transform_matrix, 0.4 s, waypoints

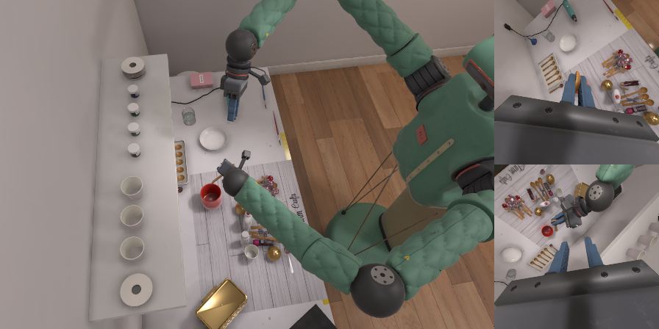R 817 -114 1416, 19 44 -88, 35 80 48, 31. L 829 -81 1143, -1 -67 -74, -69 54 -48, 7. Camera 906 576 2304, -10 -49 -86, -99 16 2
right matrix: -0.918 0.349 0.189 0.817 0.397 0.804 0.443 -0.114 0.003 0.482 -0.876 1.416; gripper: 0.031
left matrix: -0.725 -0.688 -0.007 0.829 -0.506 0.540 -0.672 -0.081 0.466 -0.484 -0.740 1.143; gripper: 0.007

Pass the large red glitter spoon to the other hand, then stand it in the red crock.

right matrix: -0.918 0.349 0.189 0.816 0.397 0.804 0.443 -0.115 0.002 0.482 -0.876 1.417
left matrix: -0.423 -0.862 -0.278 0.848 -0.578 0.494 -0.650 -0.105 0.698 -0.114 -0.707 1.051; gripper: 0.000
